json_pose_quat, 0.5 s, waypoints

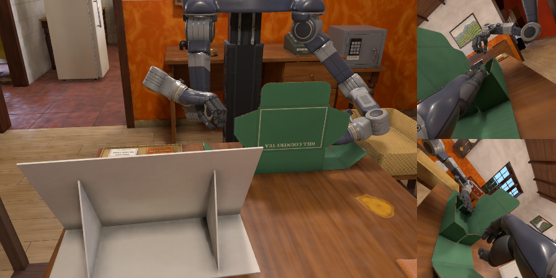R 460 -194 890, 34 40 -85, 28 82 50, 17, tips 15 30 124, 21 63 125, 4 63 125, -13 63 122, -28 64 109. L 467 114 768, -7 -53 -84, -14 84 -52, 30, tips 54 -104 75, 27 -144 97, 4 -153 102, -17 -145 98, -41 -128 78. Base. Camera 1436 -324 1304, -90 10 -43, 11 99 0
{"right": {"position": [0.460, -0.194, 0.890], "rotation": [0.135, 0.184, 0.944, 0.237], "gripper": 0.017, "thumb": [0.015, 0.030, 0.124], "index": [0.021, 0.063, 0.125], "middle": [0.004, 0.063, 0.125], "ring": [-0.013, 0.063, 0.122], "little": [-0.028, 0.064, 0.109]}, "left": {"position": [0.467, 0.114, 0.768], "rotation": [0.053, 0.057, -0.958, 0.275], "gripper": 0.030, "thumb": [0.054, -0.104, 0.075], "index": [0.027, -0.144, 0.097], "middle": [0.004, -0.153, 0.102], "ring": [-0.017, -0.145, 0.098], "little": [-0.041, -0.128, 0.078]}, "base": [0.000, 0.000, 0.000]}

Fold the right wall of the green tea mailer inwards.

{"right": {"position": [0.479, -0.234, 0.869], "rotation": [0.245, 0.120, 0.903, 0.333], "gripper": 0.009, "thumb": [0.015, 0.033, 0.124], "index": [0.021, 0.061, 0.126], "middle": [0.005, 0.062, 0.125], "ring": [-0.013, 0.062, 0.122]}, "left": {"position": [0.463, 0.114, 0.751], "rotation": [0.049, 0.053, -0.960, 0.270], "gripper": 0.034, "thumb": [0.059, -0.099, 0.079], "index": [0.027, -0.143, 0.097], "little": [-0.042, -0.127, 0.076]}}
